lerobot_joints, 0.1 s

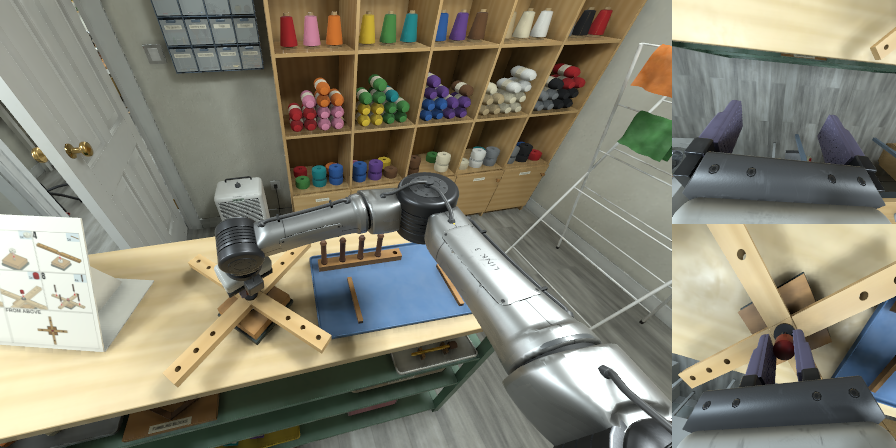R joints 90 38 -95 98 74 -79 -111, 594 -184 976, 29 -4 -96, -12 -99 0, 24. L joints 109 49 -102 92 -78 76 2, 596 270 1106, 21 -19 -96, -64 -77 1, 94. Torso joints 393. Base. Camera 217 -61 1469, 50 -54 -67, -73 -68 0
{"right_j1.pos": 90.1, "right_j2.pos": 38.3, "right_j3.pos": -95.0, "right_j4.pos": 98.0, "right_j5.pos": 73.5, "right_j6.pos": -78.8, "right_j7.pos": -110.9, "right_grip.pos": 26, "left_j1.pos": 108.7, "left_j2.pos": 49.0, "left_j3.pos": -101.5, "left_j4.pos": 91.7, "left_j5.pos": -77.7, "left_j6.pos": 75.9, "left_j7.pos": 1.9, "left_grip.pos": 100, "t1.pos": 393.1, "forward.pos": 0.0, "left.pos": 0.0, "turn_left.pos": 0.0}

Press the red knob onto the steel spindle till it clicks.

{"right_j1.pos": 90.0, "right_j2.pos": 38.0, "right_j3.pos": -94.9, "right_j4.pos": 97.1, "right_j5.pos": 73.6, "right_j6.pos": -78.6, "right_j7.pos": -111.6, "right_grip.pos": 0, "left_j1.pos": 108.7, "left_j2.pos": 49.0, "left_j3.pos": -101.5, "left_j4.pos": 91.7, "left_j5.pos": -77.7, "left_j6.pos": 75.9, "left_j7.pos": 1.9, "left_grip.pos": 100, "t1.pos": 393.2, "forward.pos": 0.0, "left.pos": 0.0, "turn_left.pos": 0.0}
